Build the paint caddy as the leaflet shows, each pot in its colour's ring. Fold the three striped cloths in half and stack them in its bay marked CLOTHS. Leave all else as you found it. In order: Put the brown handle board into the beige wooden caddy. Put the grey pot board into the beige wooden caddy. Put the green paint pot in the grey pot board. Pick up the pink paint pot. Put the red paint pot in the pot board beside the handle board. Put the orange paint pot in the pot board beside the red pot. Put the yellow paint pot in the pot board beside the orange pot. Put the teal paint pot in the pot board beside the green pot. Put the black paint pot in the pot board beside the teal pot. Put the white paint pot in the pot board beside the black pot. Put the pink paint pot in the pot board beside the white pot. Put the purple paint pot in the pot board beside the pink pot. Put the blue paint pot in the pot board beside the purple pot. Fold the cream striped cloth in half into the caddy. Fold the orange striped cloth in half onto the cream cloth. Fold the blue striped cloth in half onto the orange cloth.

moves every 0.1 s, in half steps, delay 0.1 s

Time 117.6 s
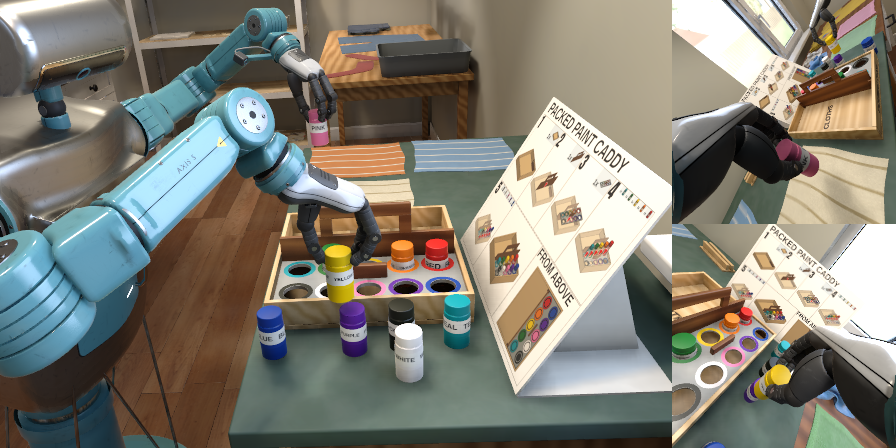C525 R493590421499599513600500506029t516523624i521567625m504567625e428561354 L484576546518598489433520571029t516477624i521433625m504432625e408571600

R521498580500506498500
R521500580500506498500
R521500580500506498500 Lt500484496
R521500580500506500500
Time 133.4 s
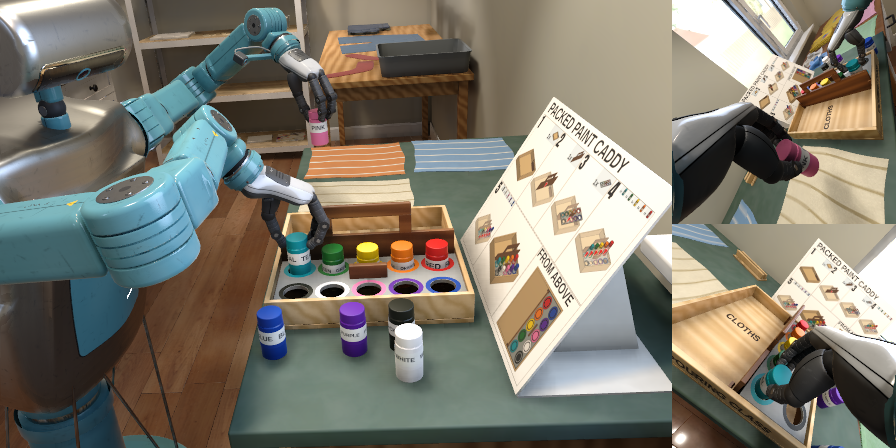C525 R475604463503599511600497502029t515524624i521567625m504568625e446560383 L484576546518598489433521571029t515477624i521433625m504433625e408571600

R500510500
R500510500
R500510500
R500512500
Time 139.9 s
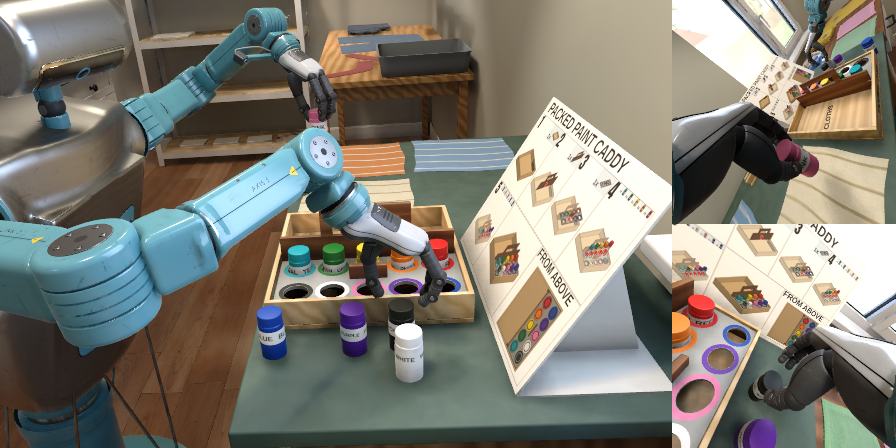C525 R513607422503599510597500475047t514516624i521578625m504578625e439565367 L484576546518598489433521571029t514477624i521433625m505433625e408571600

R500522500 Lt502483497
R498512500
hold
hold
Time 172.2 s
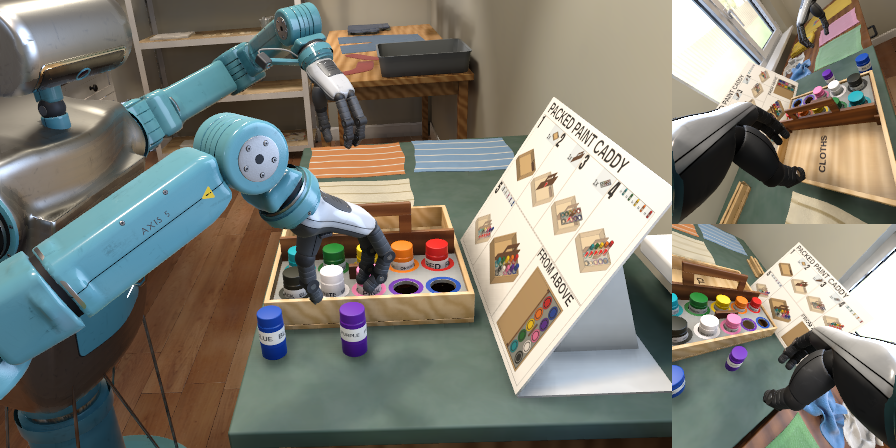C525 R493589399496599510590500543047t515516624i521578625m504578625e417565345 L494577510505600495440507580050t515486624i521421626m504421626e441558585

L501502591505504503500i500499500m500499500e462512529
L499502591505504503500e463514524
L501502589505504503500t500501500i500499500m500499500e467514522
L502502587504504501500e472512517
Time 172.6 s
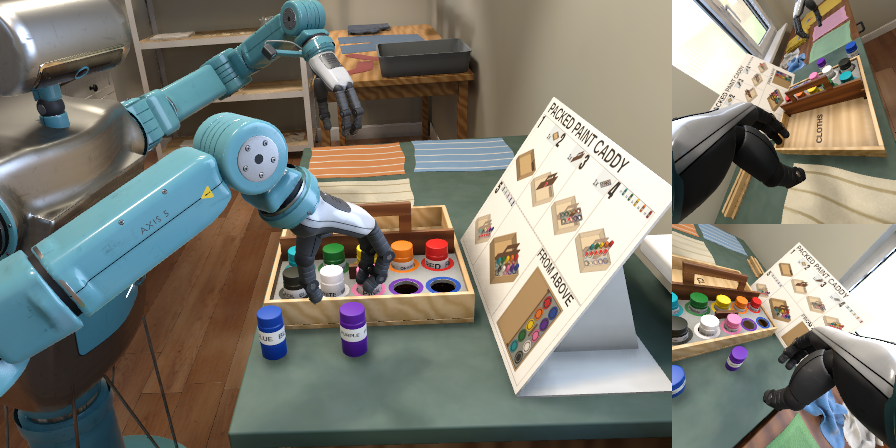C525 R493589399496599510590500543047t515516624i521578625m504578625e417565345 L494578530502600498443503582052t515487624i522420626m504420626e432561591

L500502583504504501500t500501500i500499500e476510514
L500502573503504504500e481508509
L502500559e489504506
L501500540502502502500e492504503
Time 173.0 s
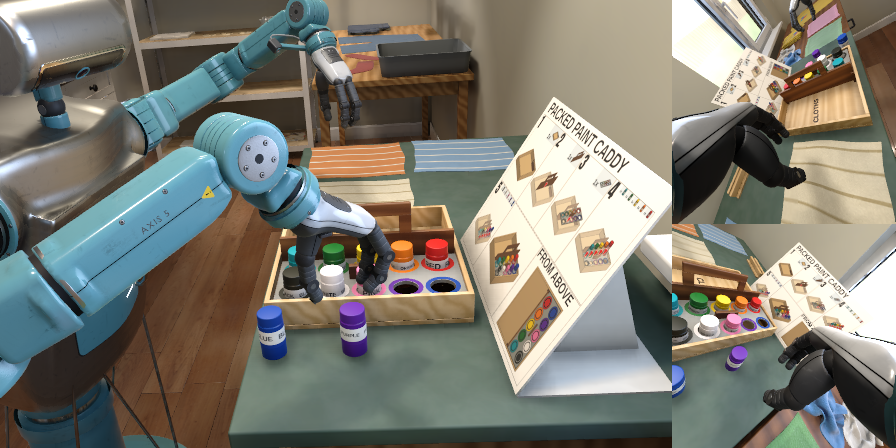C525 R493588399496599510590500543047t515516624i521578625m504578625e417565345 L494578546501600499445501584053t515487624i522419626m504419626e427563595

L500500526e496502503
L500500514e498500500
Le498500500
hold
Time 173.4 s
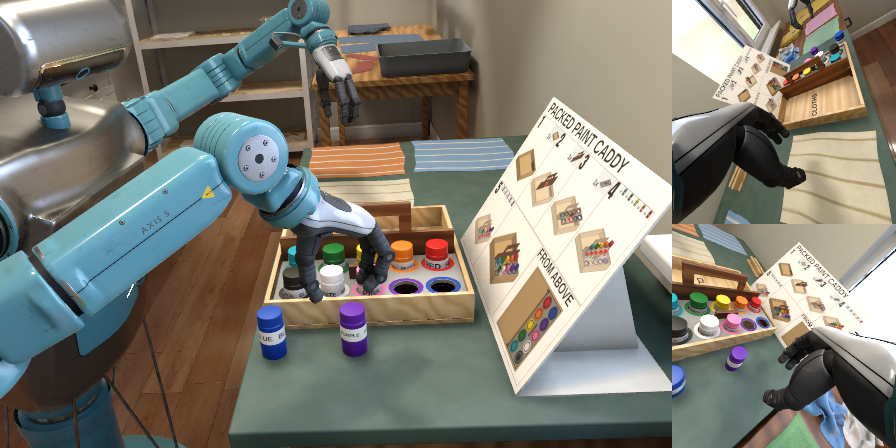C525 R493588399496599510590500543047t515516624i521578625m504578625e417565345 L494578551500600500446500584053t515488624i522419626m504419626e425564595

L500500500
R500500502
R502504512500504500500
R502508526500508500500
R505514542500512500500
R507520554500516500500
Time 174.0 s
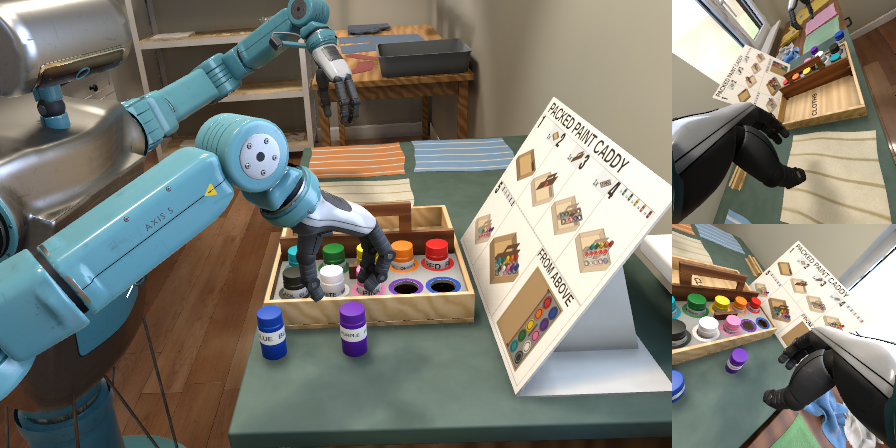C525 R493589401496599510591500541047t515516624i521578625m504578625e418565346 L494578551500600500446500584053t515488624i522419626m504419626e425564595

R508528570500520500500
R509534578500522500500
R509548565500518500500
R506560546500512500500
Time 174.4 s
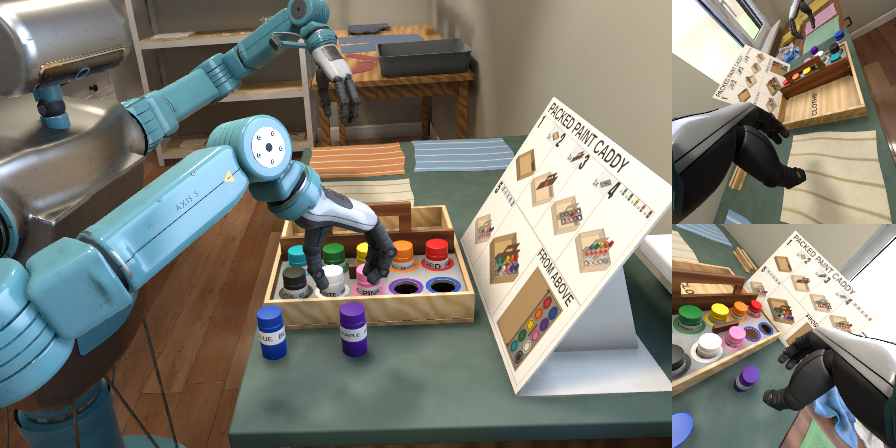C525 R495595415497599510596500528047t515516624i521578625m504578625e425565351 L494578551500600500446500584053t515488624i522419626m504419626e425564595

R502566522500506500500
R501562508
R500550502
R500534500
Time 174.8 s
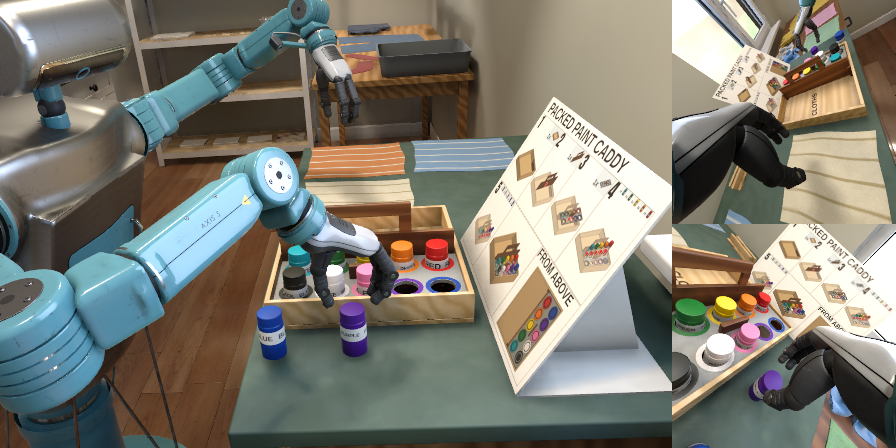C525 R496606421497599510598500522047t515516624i521578625m504578625e429571354 L494578551500600500446500584053t515488624i522419626m504419626e425564595

R500518498e497502496
hold
hold
hold
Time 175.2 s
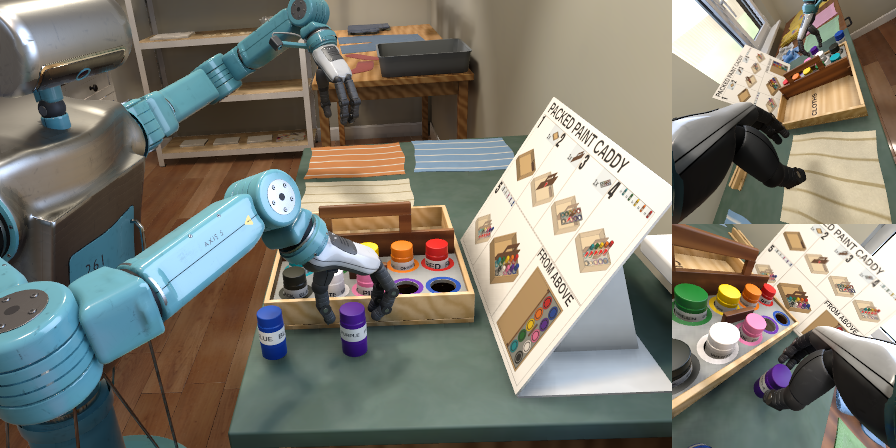C525 R496613421497599510598500522047t515516624i521578625m504578625e428572353 L494578551500600500446500584053t515488624i522419626m504419626e425564595

Rt500505500i500495500m501495500
hold
Rt500505500i500495500
Rt500504500i500495500m500495500
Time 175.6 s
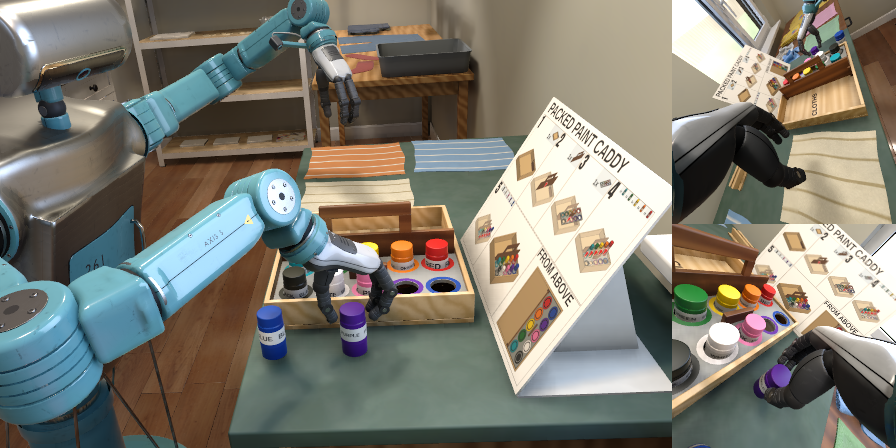C525 R496613421497599510598500522041t515519624i521574625m504574625e428572353 L494578551500600500446500584053t515488624i522419626m504419626e425564595

Rt500504500i500495500
Rt500504500i500495500m500496500
Rt500501500i500494500m500496500
Rt500499500i500499500m500495500
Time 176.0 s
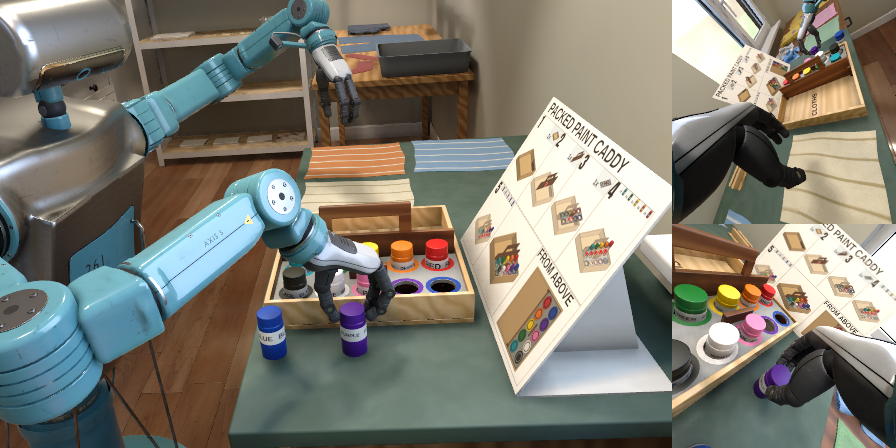C525 R496613421497599510598500522032t515522625i521569626m504569625e428572353 L494578551500600500446500584053t515488624i522419626m504419626e425564595

Rt500503499i500497499m499500500
Rt501511498i500495498m500500499
Rt501517497i500491498m500498499
Rt501518496i500490497m500496498
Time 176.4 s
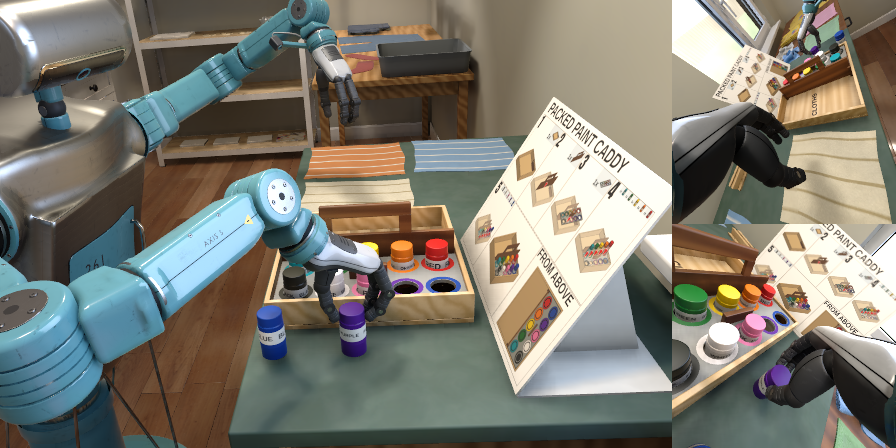C525 R496613421497599510598500522031t515523624i521568625m504568625e428572353 L494578551500600500446500584053t515488624i522419626m504419626e425564595

Rt501516496i499489497
Ri499488497m500494498
hold
Rm501495499
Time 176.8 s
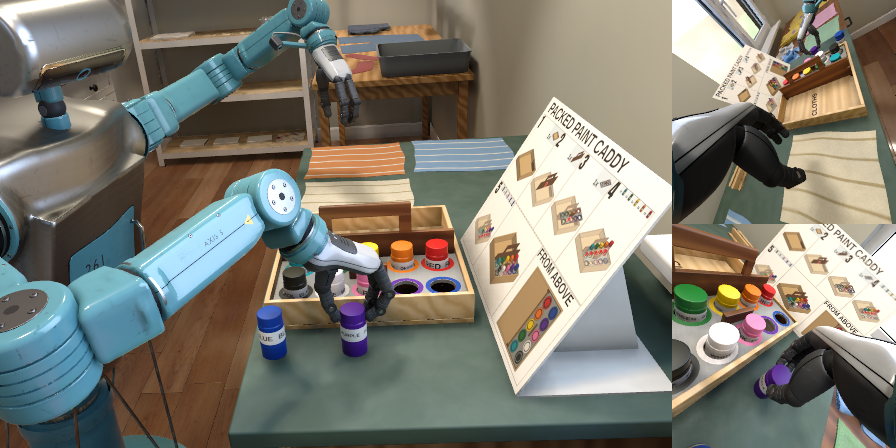C525 R496613421497599510598500522029t515524624i521568625m504568625e428572353 L494578551500600500446500584053t515488624i522419626m504419626e425564595

hold
hold
R500492500
R500482500
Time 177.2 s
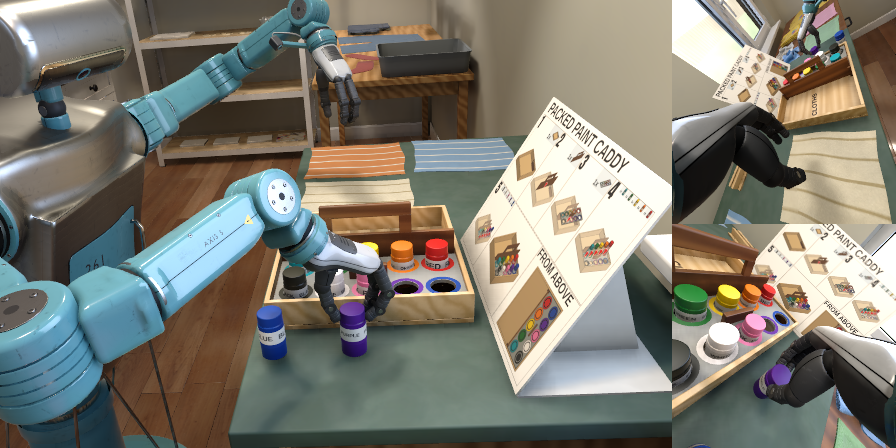C525 R496613421497599510598500522029t515524624i521568625m504568625e428572353 L494578551500600500446500584053t515488624i522419626m504419626e425564595

R500470500
R500460500
R500448500
R500438502
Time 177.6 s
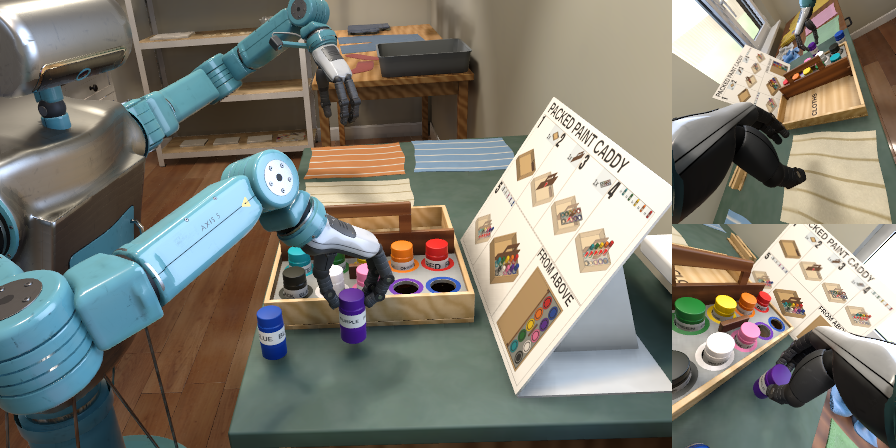C525 R496606421497599510598500522029t515524624i521568625m504568625e428570354 L494578551500600500446500584053t515488624i522419626m504419626e425564595

R503434506500502500500
R510438511
R525456526500504500500
R539478542500508498500e536476547
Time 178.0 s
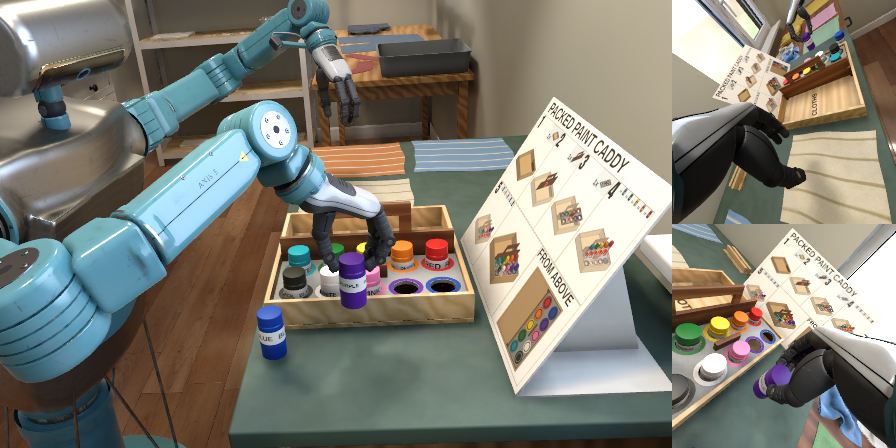C525 R497594422498599510598500521029t515524624i521568625m504568625e430564356 L494578551500600500446500584053t515488624i522419626m504419626e425564595

R551492552500510498500e542482558
R554496556500510498500e541488562
R556500556500508498500e539492566
R554502554500508498500
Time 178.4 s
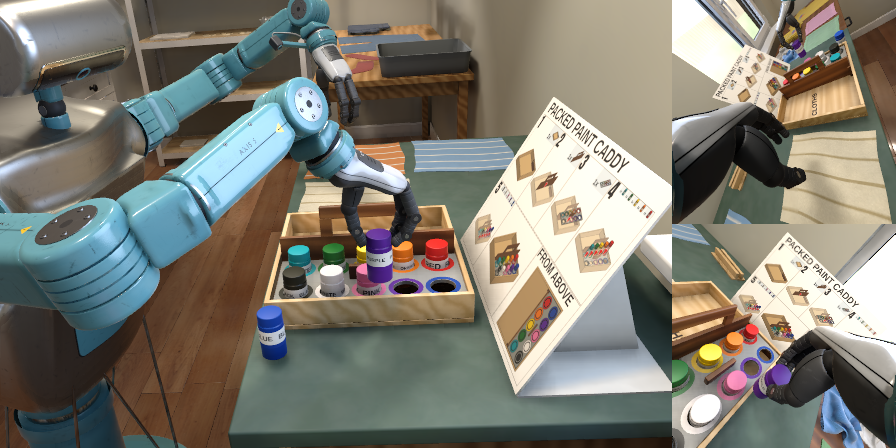C525 R506591433499599510599500515029t515524624i521568625m504568625e439560368 L494578551500600500446500584053t515488624i522419626m504419626e425564595

R544512545502508498500
R530522534502506498500
R515532516
R505538505
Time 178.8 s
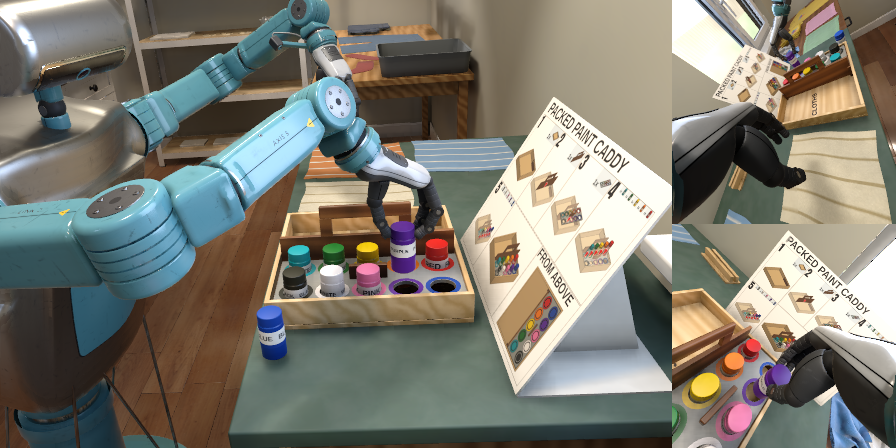C525 R516593443500599511600499510029t515524624i521568625m504568625e445560380 L494578551500600500446500584053t515488624i522419626m504419626e425564595

R500532500
R500522500
R500510500
R500504500
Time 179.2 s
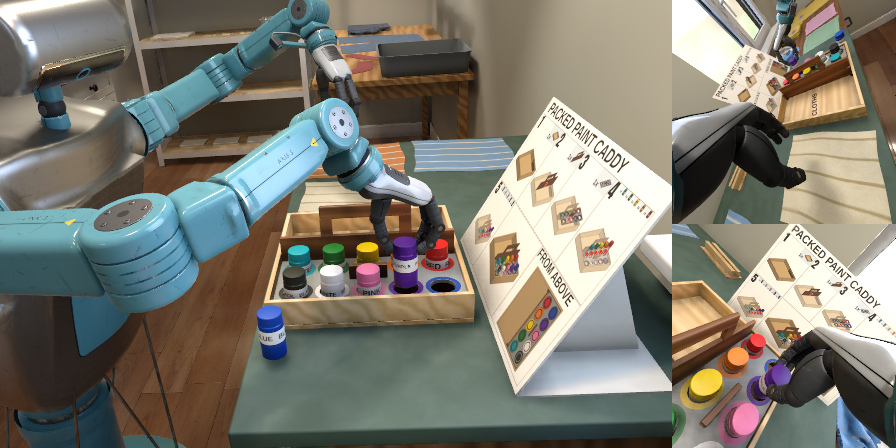C525 R516600443500599511600499510029t515524624i521568625m504568625e445564380 L494578551500600500446500584053t515488624i522419626m504419626e425564595

hold
hold
hold
Rt502516496
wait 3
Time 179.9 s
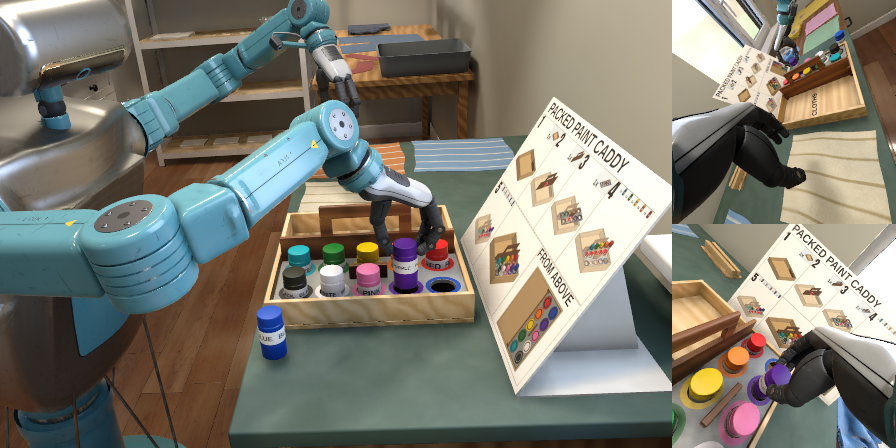C525 R516600443500599511600499510029t515524624i521568625m504568625e445564380 L494578551500600500446500584053t515488624i522419626m504419626e425564595

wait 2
R500502500500500498500
R500504500
R500506500
R500506500
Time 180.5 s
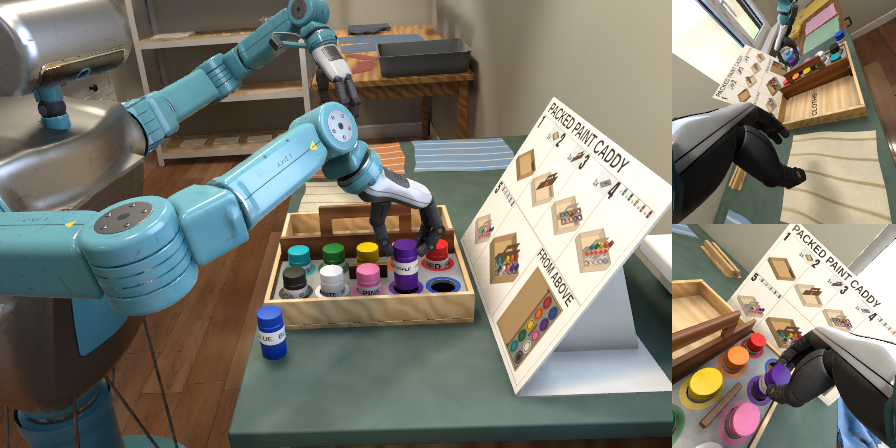C525 R516601443501599511600498510029t515524624i521568625m504568625e445565380 L494578551500600500446500584053t515488624i522419626m504419626e425564595

R500506500
R500508500
R500510500
R500512498
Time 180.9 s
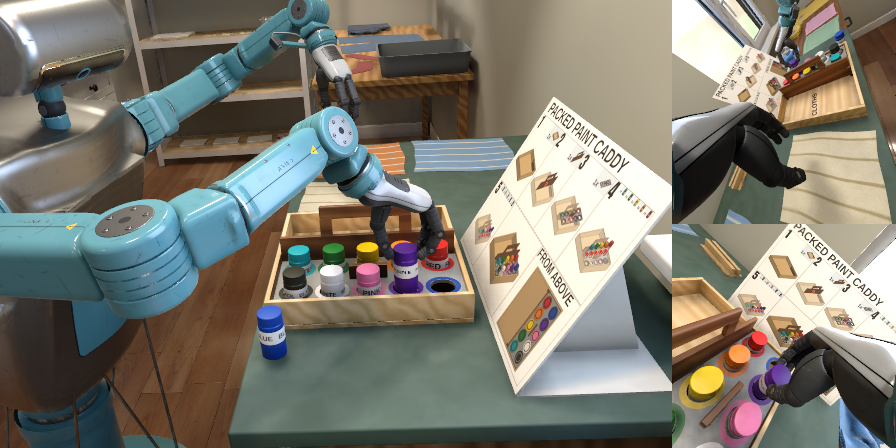C525 R516603443501599511600498510029t515524624i521568625m504568625e445566380 L494578551500600500446500584053t515488624i522419626m504419626e425564595

R500512498
R500510500
R500510500
R500512500
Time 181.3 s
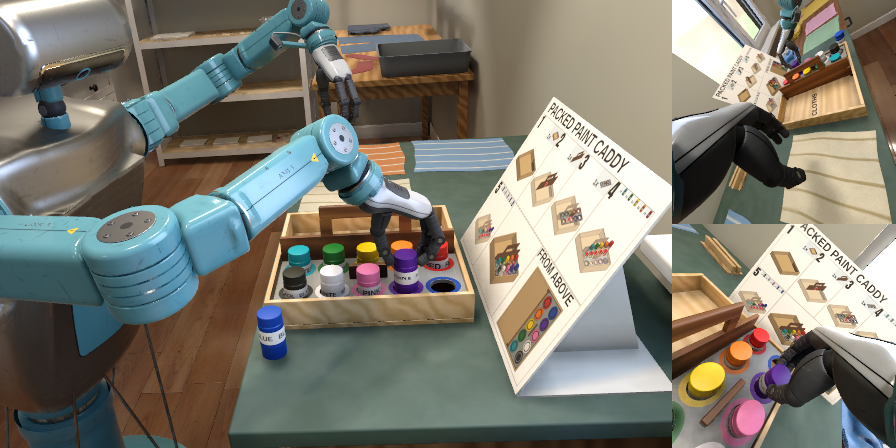C525 R516605443501599511600498510029t515524624i521568625m504568625e445567379 L494578551500600500446500584053t515488624i522419626m504419626e425564595

R500512500
R500510500
R500510500
R500510500
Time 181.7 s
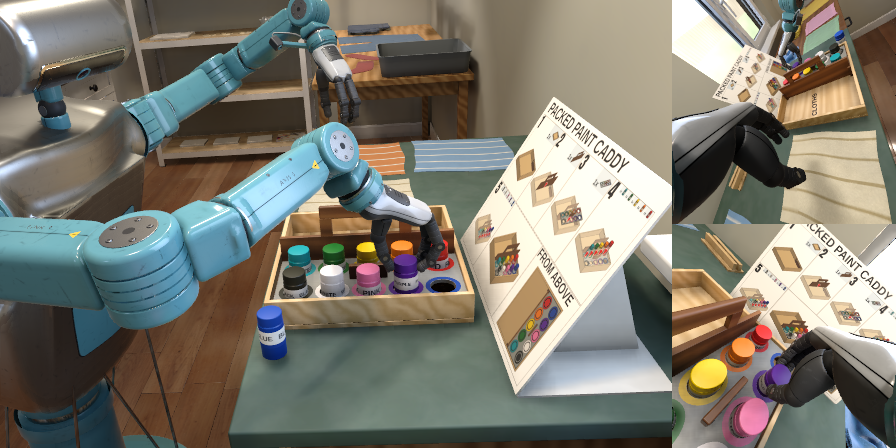C525 R516607443501599510600498510029t515524624i521568625m504568625e445568379 L494578551500600500446500584053t515488624i522419626m504419626e425564595

R500510500e500498498
R500510500
R500508500
R500506500
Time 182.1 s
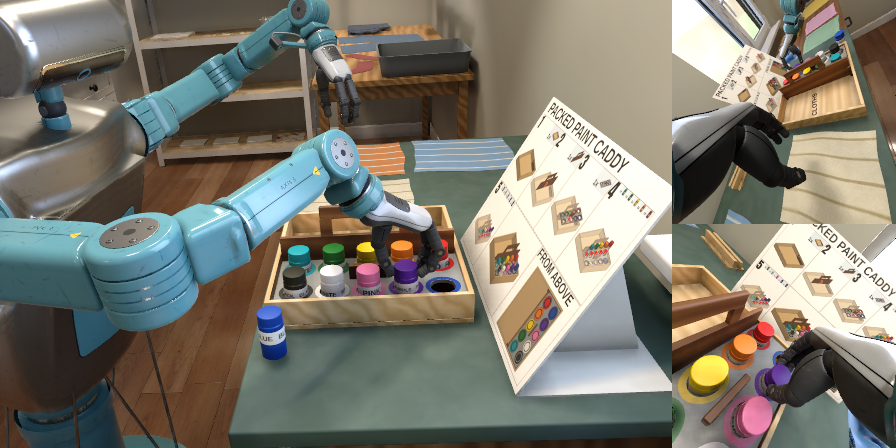C525 R516610443501599511600498510029t515524624i521568625m504568625e445569379 L494578551500600500446500584053t515488624i522419626m504419626e425564595

R500504500
R500504500
R500506500
hold
R500500500
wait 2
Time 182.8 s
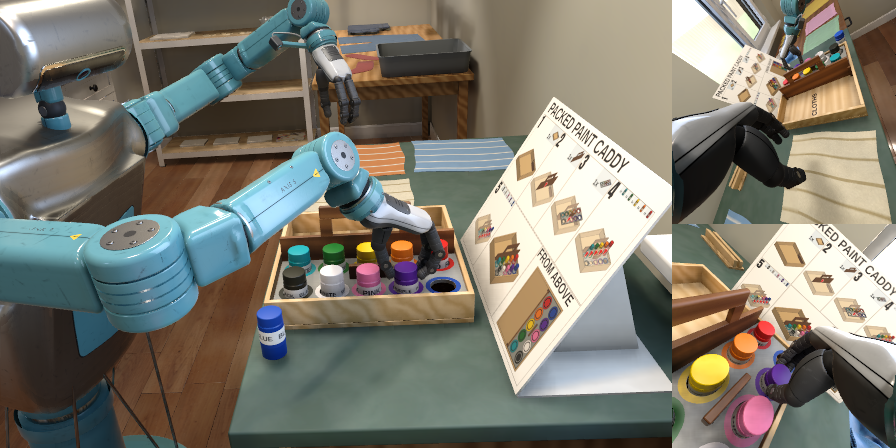C525 R517610443501599511600498510029t515524624i521568625m504568625e445569379 L494578551500600500446500584053t515488624i522419626m504419626e425564595

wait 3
Rt502511498i499492498m500496499
Rt500503500i500498500m500499500
Rt500499500i500501500m500501500
Rt500499500i500501500m500502500
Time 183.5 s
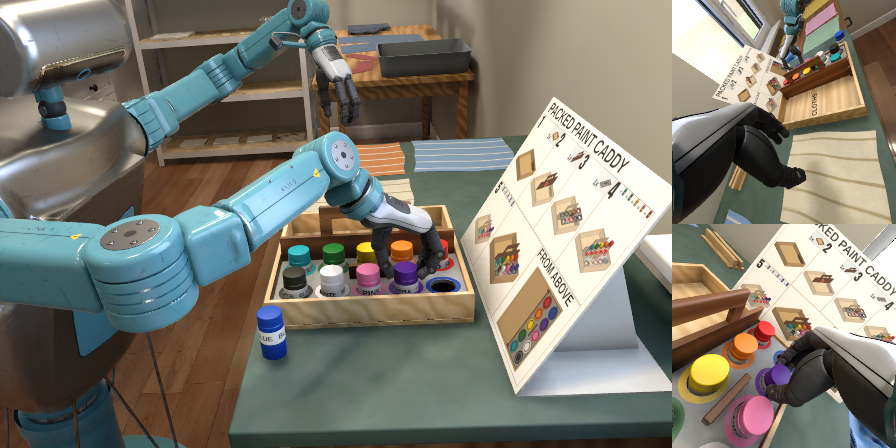C525 R516610443501599511600498510031t516523624i521568626m504568625e445569379 L494578551500600500446500584053t515488624i522419626m504419626e426564595

Rt500498500i500502500m500502500
Rt500498500i500502500m500503500
R498500500i500502500
Ri500503500m500502500
Ri500502500
hold
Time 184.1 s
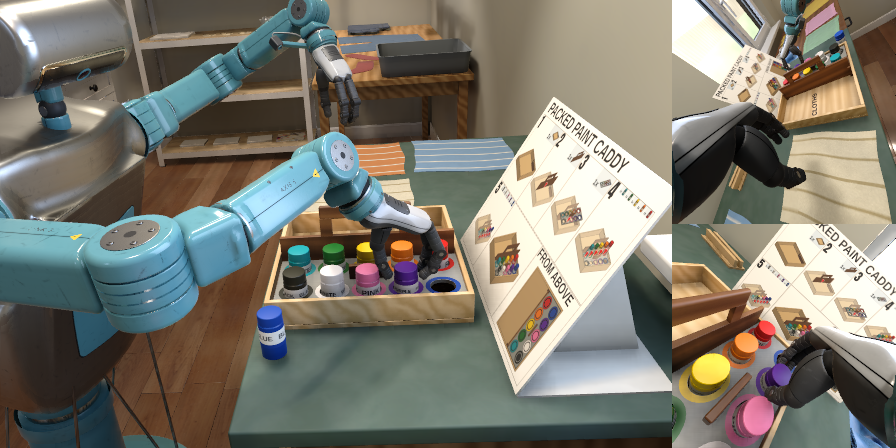C525 R516610443501599510600498510036t516521624i521571626m504572625e445569379 L494578551500600500446500584053t515488624i522419626m504419626e426564595

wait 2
R500492500
R500482500
R502470500
R500464500
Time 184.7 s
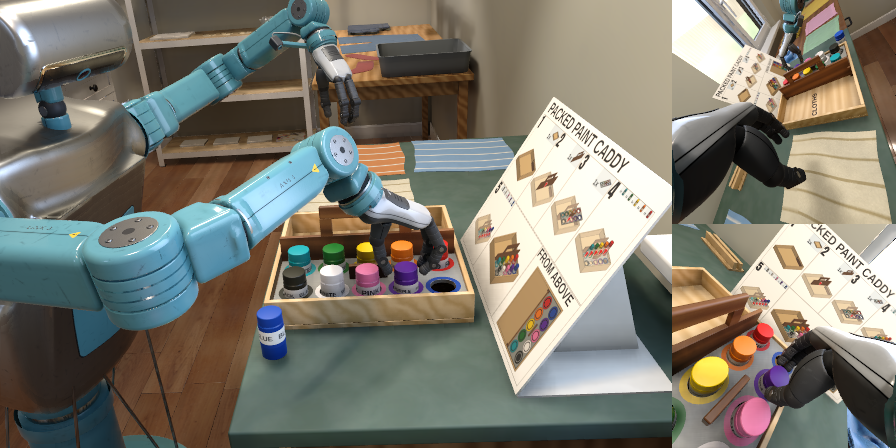C525 R516608443501599511600498510038t516520624i521573626m504573625e445568379 L494578551500600500446500584053t515488624i522419626m504419626e426564595

R498456498
R491452495i500501500m500501500
R471462487500496500500
R448478478500494502500t500498500i500501500m500502500
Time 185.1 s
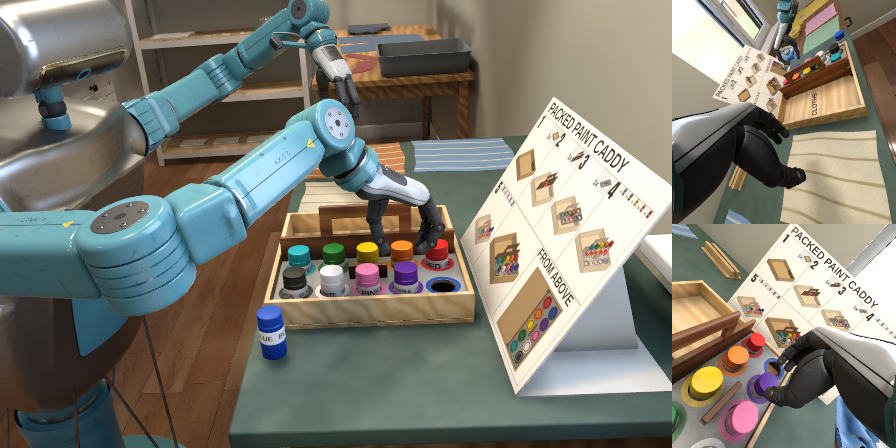C525 R515599443501599511599498510038t516520624i521574626m504573625e445564379 L494578551500600500446500584053t515488624i522419626m504419626e426564595

R430490471498492502500e468492440
R420496469498490502500i500502500m500502500e461496434
R413500466500490502500e457500434
R413502466500490502500t500498500i500502500m500502500e453504435
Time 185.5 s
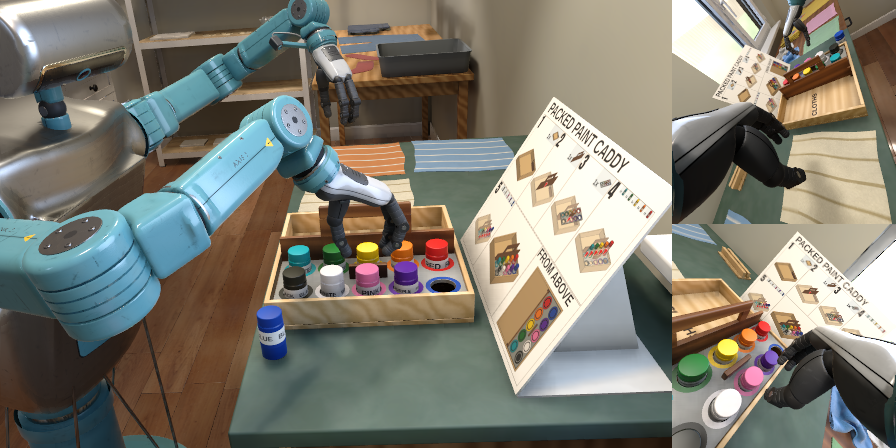C525 R500596436500599510599498516042t515519624i521575626m504575625e439563367 L494578551500600500446500584053t515488624i522419626m504419626e426564595

R413500466500488502500e452502443
R413500466499488504500t500498500i500501500m500502500e448502444
R413502466499490504500t500498500i500502500e447502448
R416506467500490502500
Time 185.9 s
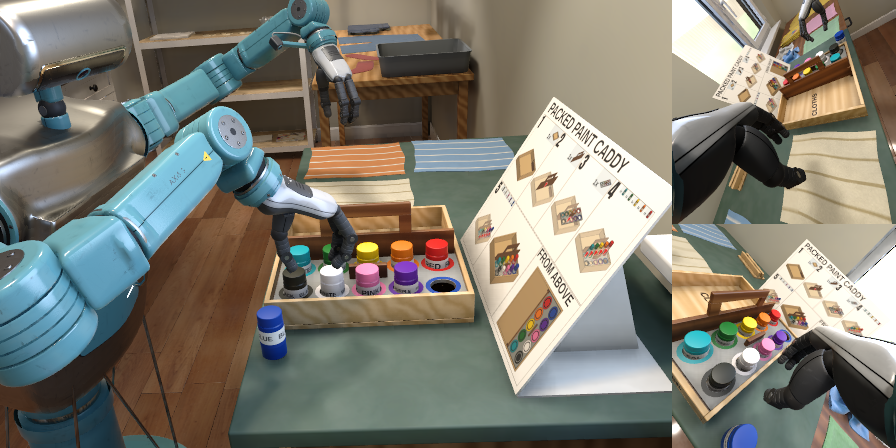C525 R481596429499600510597499524045t515517624i521577626m504577625e428563354 L494578551500600500446500584053t515488624i522419626m504419626e425564595

R431516473500492502500m500501500
R450530480500494502500
R472542488500496502500
R487550494
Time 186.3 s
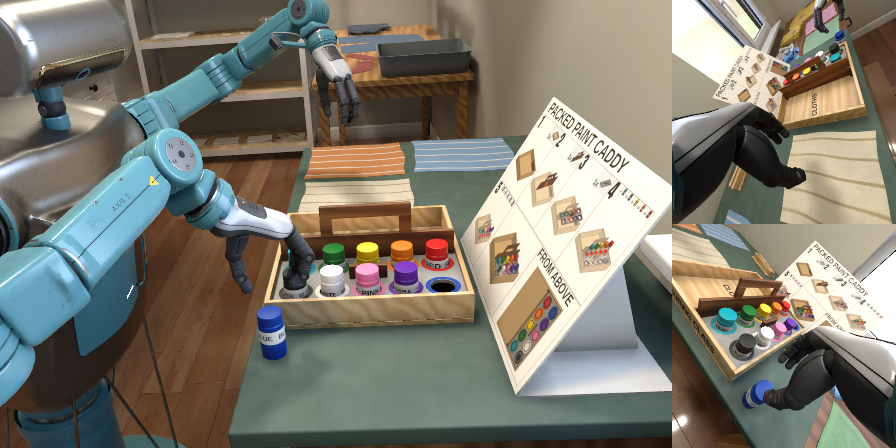C525 R468601423498599510596499529047t515516624i521578626m504578625e418566345 L494578551500600500446500584053t515488624i522419626m504419626e425564595

R496550499
R500544500
R500532500
R500522500
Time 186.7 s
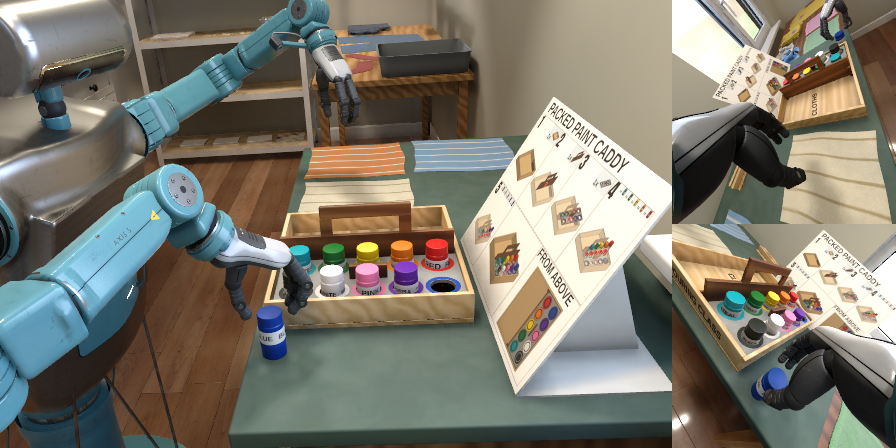C525 R467610423497599510596500529048t515516624i521578626m504578625e416571344 L494578551500600500446500584053t515488624i522419626m504419626e425564595

R500512500
hold
hold
Rt500503500i500496500m500497500
Rt500505500i500494500m500495500
